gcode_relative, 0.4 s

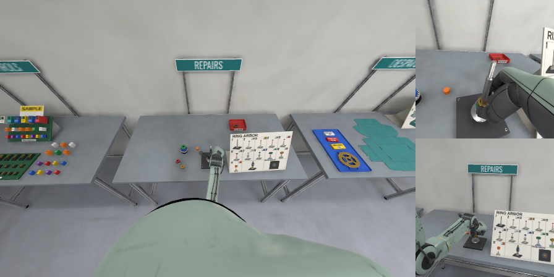R 614 -215 79, 35 24 -91, 61 -79 2, 10, tips 20 36 148, 21 76 150, 8 54 76, -14 51 67. Base. Head -18 51. Camera 102 -24 954, 60 -20 -78, -31 -95 0

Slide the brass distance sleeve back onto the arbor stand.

G91 G1 X0.1 Y0.0 Z-1.0 A0.0 B0.0 C0.0 S18.4
M100 (thumb) -1.4 -17.1 2.2
M100 (index) -2.1 16.1 2.2
M100 (ring) 0.0 -0.1 1.3
